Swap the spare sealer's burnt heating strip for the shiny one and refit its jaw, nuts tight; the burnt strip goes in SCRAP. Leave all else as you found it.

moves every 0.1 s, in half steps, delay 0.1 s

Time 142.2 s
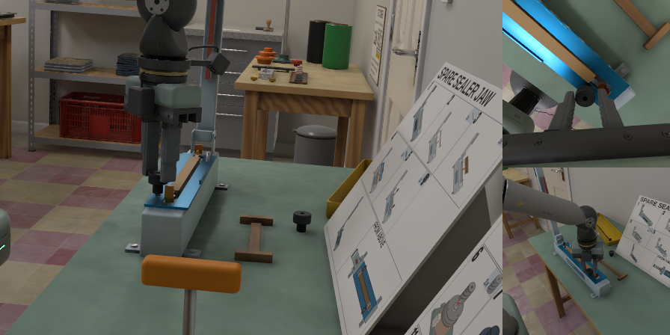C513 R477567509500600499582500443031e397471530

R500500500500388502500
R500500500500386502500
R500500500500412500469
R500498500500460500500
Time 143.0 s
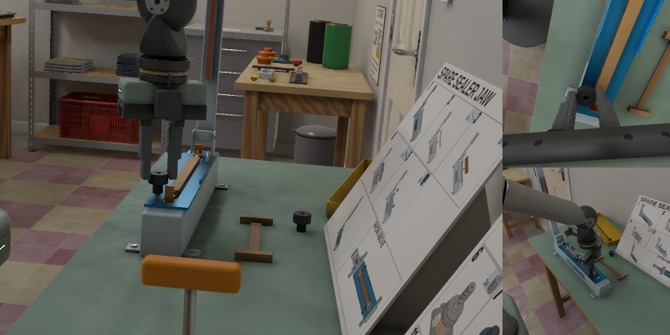C513 R477567509500600499596501529025e397471529

R500500500500602500500
R502500502500612498500
R502500502500614498500
R502500502500612498500
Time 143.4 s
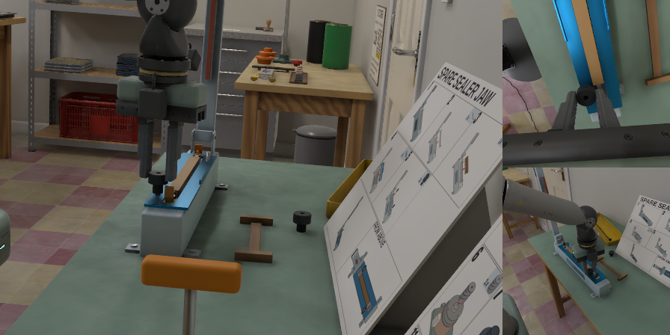C513 R476567509499600499594500465025e397471530

R502500500500612498500
R504500499500614498500
R504500499498614498500
R504500499498614498500
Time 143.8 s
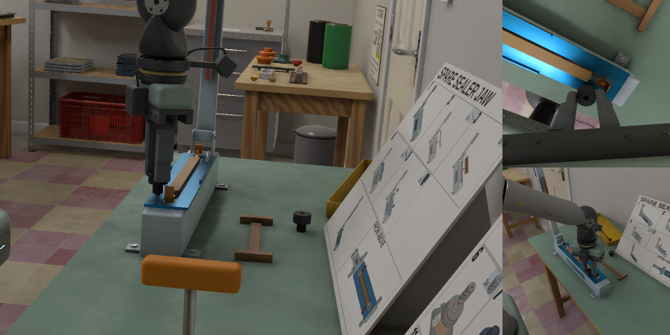C513 R476567509499600500535500406025e397471530

R504500499498614498500
R504500497498612498500
R504500497498612498500
R504500497498614498500
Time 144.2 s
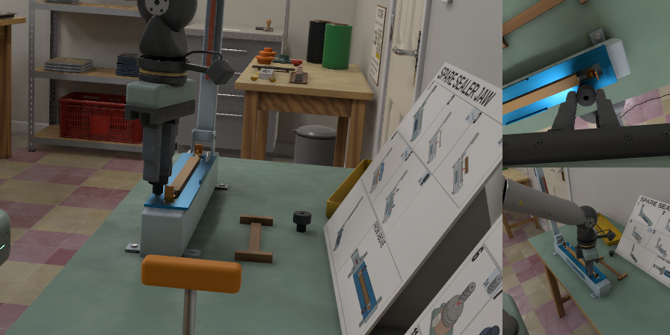C513 R476567509499600500444500417025e397471531

R503500495498614498500
R503500495498614498500
R503500495496614499500
R503500495496612501500
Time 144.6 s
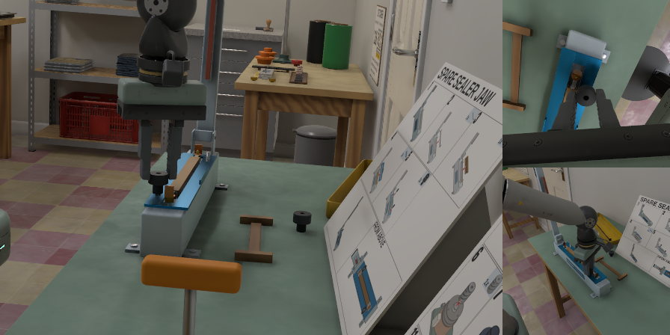C513 R476567509500600501402500479025e397471531

R501500496498612500500
R501500496498614498500
R501500496498614500500
R499500496498614500500
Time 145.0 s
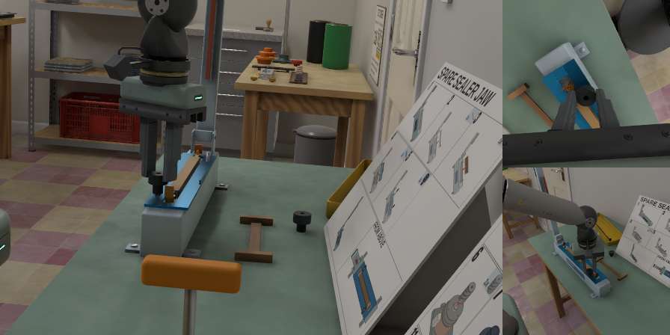C513 R477567509500600500427500568025e398471531

R499500496498588498500
R499498496498542498500
hold
hold
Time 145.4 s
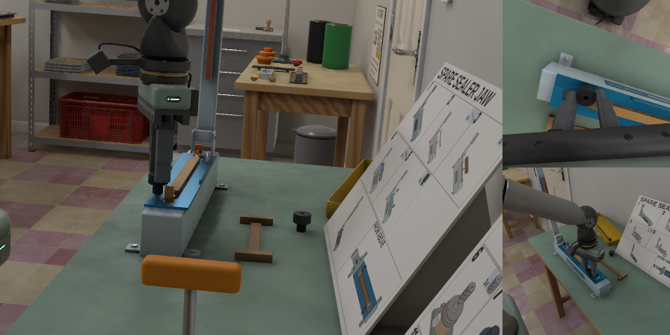C513 R477567509500600500469500595025e398471532

R499498496498500500510
R499498496498500500506
R500500500500490500500
R500502502500452500500
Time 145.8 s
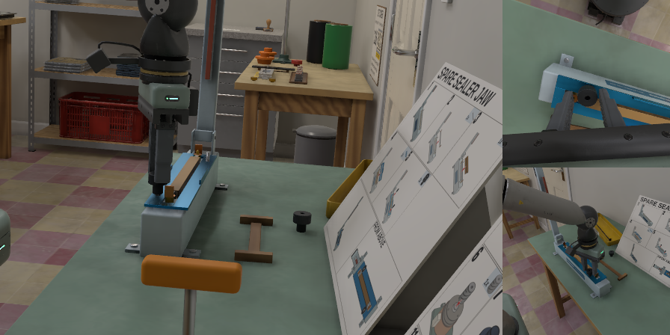C513 R477567509499600500470500595031e398471532

R500500500500410500500
R500500500500390500500
R500500498500388500500
R500500500500386500500
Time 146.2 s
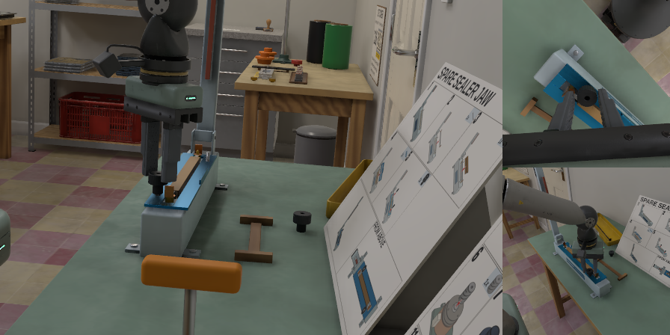C513 R477567509500600500417500555031e397471531

R500500500500388500500
R500500500500388502500
R500500500500388502500
R500500500500388500500
